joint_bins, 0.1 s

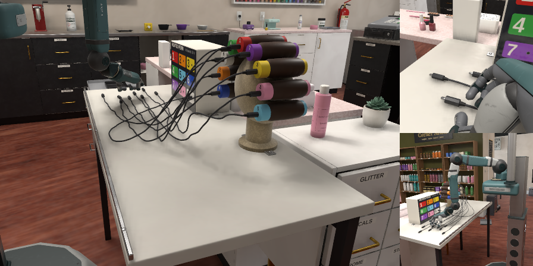R joints -35 73 109 -53 50, 482 342 26, 5 60 -80, 100 -4 3, 14, tips 18 27 106, 17 67 108, 6 44 74. Torso joints 787. Camera 254 -1036 370, 34 87 -36, 93 -36 2

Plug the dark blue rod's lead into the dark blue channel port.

127 131 119 133 128 37 128 128 128 128 128 128 128 128 128 128
